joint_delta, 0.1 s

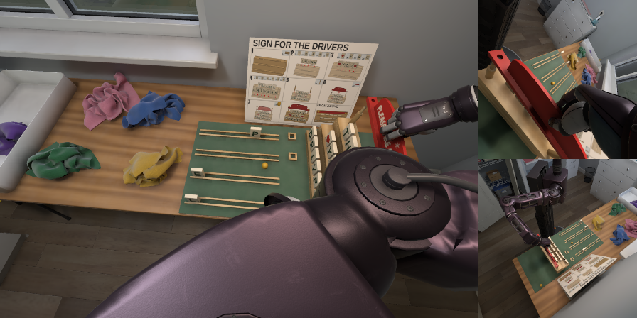R joints 78 142 -92 113 125 -68 -102, 114 -484 270, 11 -26 -96, 51 84 -17, 1, tips 14 35 103, 18 50 103, 3 47 101, -8 34 55, -18 33 50. Torso joints 736. Base. Head -32 64. Camera 101 -36 656, 37 -23 -90, -53 -85 0

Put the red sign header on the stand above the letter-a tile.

R474486489489517512472499t501509496i500495498m500496498l500500499 B500500500
